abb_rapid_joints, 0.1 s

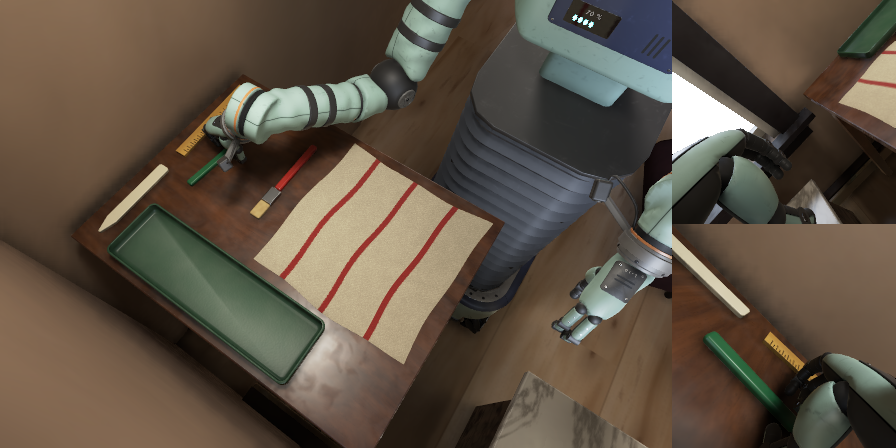R joints 29 7 30 92 4 -122 104, 454 -481 3, 0 0 -100, -8 -100 0, 21, tips 13 16 90, 14 63 92, 5 37 63. L joints 45 45 -40 134 76 -129 114, 430 143 131, 0 0 -100, -100 -1 0, 42, tips 13 -12 104, 18 -66 105, 4 -67 105. Torso joints 228. Base. Camera 742 -34 703, -37 -24 -90, -58 82 2
T_ROB_R: MoveAbsJ [29.3,7.4,29.7,92.3,3.6,-121.7,103.6], vmax, fine, tool0;
T_ROB_R: g_MoveTo 21.0;
T_ROB_R: Set_thumb [13.4,16.0,90.5];
T_ROB_R: Set_index [13.9,62.6,91.5];
T_ROB_R: Set_middle [5.2,36.5,62.8];
T_ROB_L: MoveAbsJ [44.8,45.4,-39.8,134.3,75.6,-129.4,114.4], vmax, fine, tool0;
T_ROB_L: g_MoveTo 42.3;
T_ROB_L: Set_thumb [12.9,-11.7,104.5];
T_ROB_L: Set_index [17.7,-66.4,105.3];
T_ROB_L: Set_middle [3.5,-66.7,105.1];
Set_torso [228.4];
Set_base [0.0,0.0,0.0];

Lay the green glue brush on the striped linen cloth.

T_ROB_R: MoveAbsJ [29.0,7.4,29.5,91.8,3.5,-121.0,103.7], vmax, fine, tool0;
T_ROB_R: g_MoveTo 21.2;
T_ROB_R: Set_thumb [14.0,15.6,90.4];
T_ROB_R: Set_index [13.9,62.8,91.6];
T_ROB_R: Set_middle [5.2,36.6,63.0];
T_ROB_L: g_MoveTo 42.2;
T_ROB_L: Set_thumb [13.1,-11.5,104.5];
T_ROB_L: Set_index [17.7,-67.0,105.6];
T_ROB_L: Set_middle [3.5,-66.6,105.1];
Set_base [0.1,-0.1,0.0];
